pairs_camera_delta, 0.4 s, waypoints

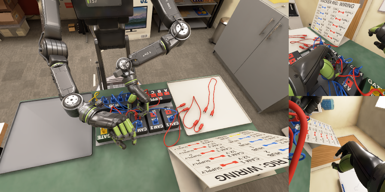R -53 155 443, 47 88 1, 83 -44 -33, 13, tips 15 27 124, 15 67 125, 6 43 74, -10 41 66, -22 39 59. L -34 87 594, -22 95 21, -95 -25 16, 3, tips 17 -33 108, 18 -55 110, 6 -46 62, -10 -44 56, -22 -42 51. Base. Camera 625, 5 -56 -82

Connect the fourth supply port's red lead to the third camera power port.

R: position x=+0 y=+0 z=+0 rotation rx=+0.0 ry=-0.1 rz=+0.0 grip=-1 thumb thumb_x=+0 thumb_y=+0 thumb_z=+0 index index_x=+0 index_y=+0 index_z=+0 middle middle_x=+0 middle_y=+0 middle_z=+0 ring ring_x=+0 ring_y=+0 ring_z=+0 little little_x=+0 little_y=+0 little_z=+0 | L: position x=+2 y=+1 z=+4 rotation rx=-2.6 ry=-0.3 rz=-2.2 grip=-3 thumb thumb_x=+0 thumb_y=-7 thumb_z=-4 index index_x=+1 index_y=+10 index_z=-6 middle middle_x=+0 middle_y=+0 middle_z=+0 ring ring_x=+0 ring_y=+0 ring_z=+0 little little_x=+0 little_y=+0 little_z=+0 | base forward=+0 left=+0 turn_left=+0.0
